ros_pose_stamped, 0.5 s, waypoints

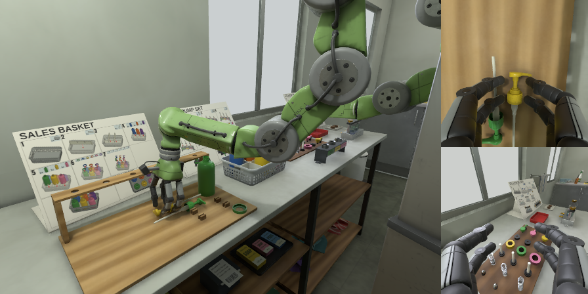R 651 -281 1063, 80 -55 -25, -57 -82 0, 68, tips 19 -42 147, 18 42 147, -18 42 147, -18 -42 147. L 369 475 880, -6 17 -98, 95 30 0, 33, tips 18 25 146, 18 -24 146, -18 -24 146, -18 24 146. Base. Camera -284 589 1276, 86 -40 -31, -42 -91 0
right_pose: {position: {x: 0.6507, y: -0.2812, z: 1.0626}, orientation: {x: 0.754, y: -0.234, z: 0.586, w: 0.182}}
right_gripper: {position: 0.0678}
right_thumb: {thumb_x: 0.0189, thumb_y: -0.0421, thumb_z: 0.1467}
right_index: {index_x: 0.0184, index_y: 0.0416, index_z: 0.1468}
right_middle: {middle_x: -0.0184, middle_y: 0.0422, middle_z: 0.1468}
right_ring: {ring_x: -0.0184, ring_y: -0.0421, ring_z: 0.1466}
left_pose: {position: {x: 0.3691, y: 0.4753, z: 0.8795}, orientation: {x: -0.588, y: -0.804, z: -0.053, w: 0.075}}
left_gripper: {position: 0.0332}
left_thumb: {thumb_x: 0.0180, thumb_y: 0.0255, thumb_z: 0.1462}
left_index: {index_x: 0.0184, index_y: -0.0237, index_z: 0.1464}
left_middle: {middle_x: -0.0184, middle_y: -0.0241, middle_z: 0.1463}
left_ring: {ring_x: -0.0184, ring_y: 0.0244, ring_z: 0.1462}
base: {forward: 0.0000, left: 0.0000, turn_left: 0.000}

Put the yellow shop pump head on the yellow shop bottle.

right_pose: {position: {x: 0.6504, y: -0.2815, z: 1.0622}, orientation: {x: 0.754, y: -0.234, z: 0.586, w: 0.182}}
right_gripper: {position: 0.0679}
right_thumb: {thumb_x: 0.0188, thumb_y: -0.0424, thumb_z: 0.1462}
right_index: {index_x: 0.0184, index_y: 0.0416, index_z: 0.1469}
right_middle: {middle_x: -0.0184, middle_y: 0.0426, middle_z: 0.1467}
right_ring: {ring_x: -0.0184, ring_y: -0.0424, ring_z: 0.1468}
left_pose: {position: {x: 0.3714, y: 0.4760, z: 0.8736}, orientation: {x: -0.590, y: -0.802, z: -0.051, w: 0.075}}
left_gripper: {position: 0.0343}
left_thumb: {thumb_x: 0.0181, thumb_y: 0.0254, thumb_z: 0.1469}
left_index: {index_x: 0.0184, index_y: -0.0252, index_z: 0.1470}
left_middle: {middle_x: -0.0184, middle_y: -0.0254, middle_z: 0.1469}
left_ring: {ring_x: -0.0184, ring_y: 0.0249, ring_z: 0.1468}
base: {forward: -0.0001, left: 0.0004, turn_left: 0.000}
